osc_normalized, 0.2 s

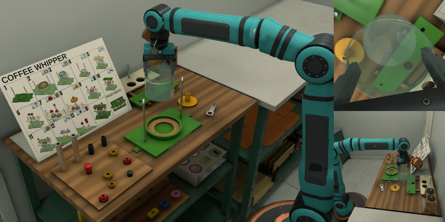R 675 246 145, 0 0 -100, 55 83 0, 90. Base. Camera -349 951 847, 66 -48 -58, -58 -81 0

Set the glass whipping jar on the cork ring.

[-0.196, 0.216, -0.004, 0.000, 0.000, 0.000, -0.81, 0.000, 0.000, 0.000]
